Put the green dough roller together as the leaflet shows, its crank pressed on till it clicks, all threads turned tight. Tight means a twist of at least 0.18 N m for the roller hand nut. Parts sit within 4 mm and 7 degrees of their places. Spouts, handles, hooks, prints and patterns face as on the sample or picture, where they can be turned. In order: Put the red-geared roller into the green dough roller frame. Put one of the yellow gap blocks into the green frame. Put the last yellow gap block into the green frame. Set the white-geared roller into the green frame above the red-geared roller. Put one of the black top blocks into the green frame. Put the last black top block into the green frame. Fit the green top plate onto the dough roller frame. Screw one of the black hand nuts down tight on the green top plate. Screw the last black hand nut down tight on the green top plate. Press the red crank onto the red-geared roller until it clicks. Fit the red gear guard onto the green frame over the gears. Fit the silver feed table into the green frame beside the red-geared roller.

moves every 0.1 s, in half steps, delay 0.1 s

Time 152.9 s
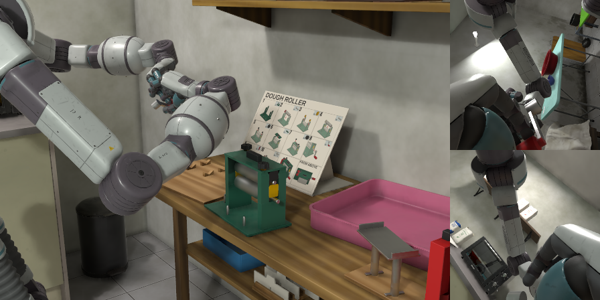C516 R447583665449557564436425516024t522527653i522589654m509554593e443604537 L454583679549566443543538582018t522462653i530424654m506424654e338557767

Rt500503500i500496500
Rt499504500i500496500
Ri500496500
Rt500504500i501496500
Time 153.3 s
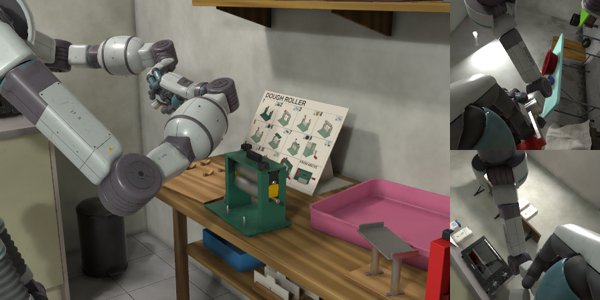C516 R446583665449557564436425516017t521531653i523584655m509554593e443604538 L454583679549566443543538582018t522462653i530424654m506424654e338557767

Rt500504500i500496500
Rt500504500i500496500
Rt500504500i500496500
Rt500504500i500501500
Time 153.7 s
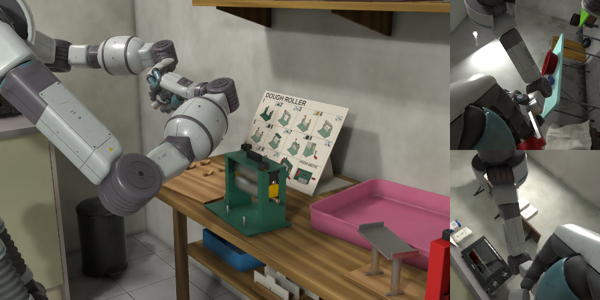C516 R446583666449557564436425516011t521536653i523579655m509554593e443604538 L454583679549566443543538582018t522462653i530424654m506424654e338557767

Rt500504500
Rt500505499i501494499
Rt501516495i503479494m500500497
R499498502t503527490i506468488m500499496
